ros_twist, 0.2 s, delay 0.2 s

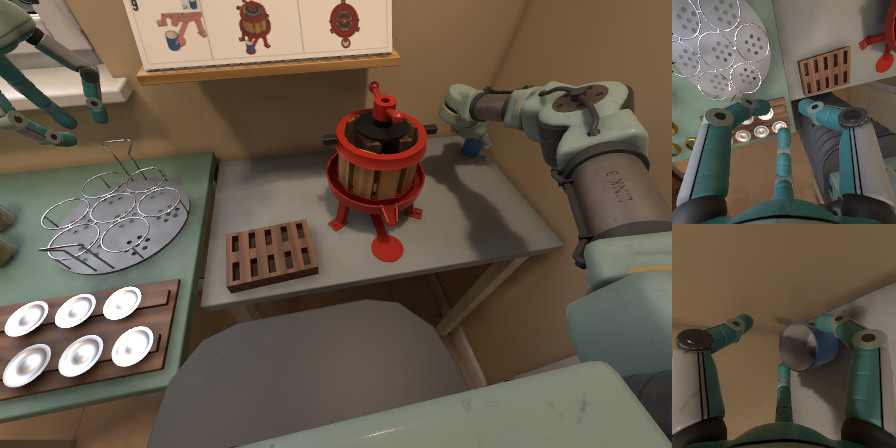R 715 -569 79, 41 -71 -58, -29 50 -82, 79, tips 0 -47 147, 41 24 146, -41 24 147. L 485 257 329, 6 -15 -99, 31 -94 16, 37, tips 0 27 146, 22 -13 146, -23 -13 146. Base. Head -11 51. Camera 101 -15 522, 61 -12 -78, -19 -98 0

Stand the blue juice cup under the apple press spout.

right_twist: {linear: {x: 0.000, y: 0.003, z: 0.003}, angular: {x: 0.00, y: 0.00, z: 0.00}}
right_gripper: {position: 0.079}
right_thumb: {thumb_x: 0.000, thumb_y: 0.000, thumb_z: 0.000}
right_index: {index_x: 0.000, index_y: 0.000, index_z: 0.000}
right_middle: {middle_x: 0.000, middle_y: 0.000, middle_z: 0.000}
left_twist: {linear: {x: 0.000, y: 0.000, z: 0.000}, angular: {x: 0.00, y: 0.00, z: 0.00}}
left_gripper: {position: 0.037}
left_thumb: {thumb_x: 0.000, thumb_y: 0.000, thumb_z: 0.000}
left_index: {index_x: 0.000, index_y: 0.000, index_z: 0.000}
left_middle: {middle_x: 0.000, middle_y: 0.000, middle_z: 0.000}
cmd_vel: {linear: {x: 0.000, y: 0.000}, angular: {z: 0.00}}
head: {pan: 0.00, tilt: 0.00}
